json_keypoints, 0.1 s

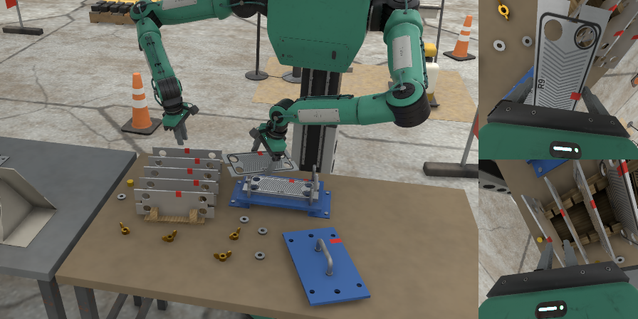R 331 -404 1023, -15 12 -98, 99 -4 -15, 22. L 369 -95 1024, -6 -32 -94, -69 -67 27, 99. Base. Camera 1679 280 1879, -80 -28 -53, -34 94 1
{"right": {"points": [349.0, -417.8, 1141.0, 310.2, -402.8, 1026.5, 352.0, -404.5, 1019.9]}, "left": {"points": [376.9, -56.3, 1137.8, 327.9, -134.7, 1040.8, 410.6, -55.2, 1008.1]}, "base": [0.0, 0.0, 0.000]}

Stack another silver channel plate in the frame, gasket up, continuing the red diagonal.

{"right": {"points": [310.1, -436.3, 1122.3, 286.2, -438.2, 1002.8, 327.6, -429.5, 1001.9]}, "left": {"points": [351.0, -43.9, 1130.6, 294.7, -85.9, 1019.0, 392.6, -38.8, 1005.5]}, "base": [-0.1, -0.2, 0.000]}
